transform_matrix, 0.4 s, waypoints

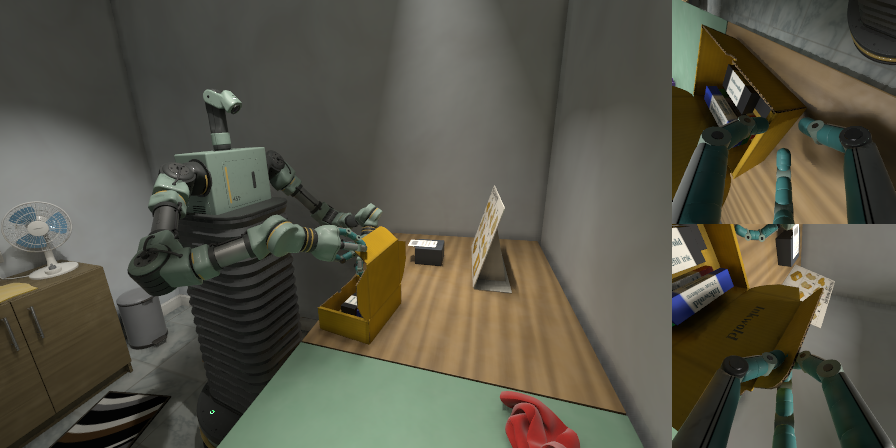R 608 -94 262, 46 81 -36, 47 12 87, 0, tips 0 -7 145, 3 7 145, -6 4 146. L 508 123 66, 15 -63 -76, -85 32 -43, 40, tips 0 27 146, 24 -14 147, -24 -14 146. Base. Camera 965 -792 561, -50 82 -28, 86 50 -7
right matrix: -0.755 0.470 0.458 0.608 0.571 0.124 0.812 -0.094 0.324 0.874 -0.362 0.262; gripper: 0.000; thumb: 0.000 -0.007 0.145; index: 0.003 0.007 0.145; middle: -0.006 0.004 0.146
left matrix: -0.512 -0.846 0.147 0.508 -0.706 0.317 -0.634 0.123 0.490 -0.428 -0.760 0.066; gripper: 0.040; thumb: 0.000 0.027 0.146; index: 0.024 -0.014 0.147; middle: -0.024 -0.014 0.146
base: 0.000 0.000 0.000

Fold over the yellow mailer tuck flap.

right matrix: -0.832 0.204 0.517 0.605 0.553 0.212 0.806 -0.095 0.055 0.956 -0.289 0.239; gripper: 0.029; thumb: 0.000 0.014 0.131; index: -0.023 -0.013 0.119; middle: 0.025 -0.014 0.119
left matrix: -0.513 -0.846 0.144 0.508 -0.709 0.323 -0.627 0.124 0.484 -0.423 -0.766 0.064; gripper: 0.037; index: 0.021 -0.010 0.146
